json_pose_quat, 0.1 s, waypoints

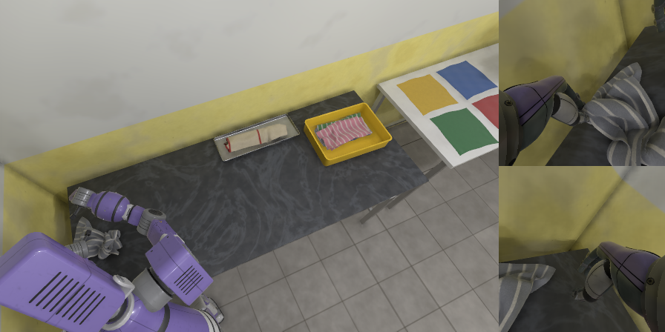R 665 -28 101, 2 1 -100, 96 27 2, 36, tips 15 21 124, 21 72 125, 4 72 125, -12 73 122. L 487 118 80, 0 0 -100, -75 -67 0, 0, tips 16 -38 125, 22 -52 126, 4 -49 127, -13 -47 122. Base. Camera -205 -244 1308, 34 -35 -87, -71 -71 0
{"right": {"position": [0.665, -0.028, 0.101], "rotation": [0.007, 0.604, 0.797, 0.008], "gripper": 0.036, "thumb": [0.015, 0.021, 0.124], "index": [0.021, 0.072, 0.125], "middle": [0.004, 0.072, 0.125], "ring": [-0.012, 0.073, 0.122]}, "left": {"position": [0.487, 0.118, 0.080], "rotation": [0.001, -0.913, 0.409, 0.000], "gripper": 0.000, "thumb": [0.016, -0.038, 0.125], "index": [0.022, -0.052, 0.126], "middle": [0.004, -0.049, 0.127], "ring": [-0.013, -0.047, 0.122]}, "base": [0.000, 0.000, 0.000]}

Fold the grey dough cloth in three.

{"right": {"position": [0.665, -0.020, 0.096], "rotation": [0.023, 0.591, 0.806, 0.030], "index": [0.021, 0.073, 0.125]}, "left": {"position": [0.487, 0.123, 0.083], "rotation": [0.000, -0.898, 0.439, 0.000], "thumb": [0.018, -0.064, 0.115], "index": [0.019, -0.037, 0.120], "middle": [0.005, -0.040, 0.122], "ring": [-0.013, -0.048, 0.122]}}
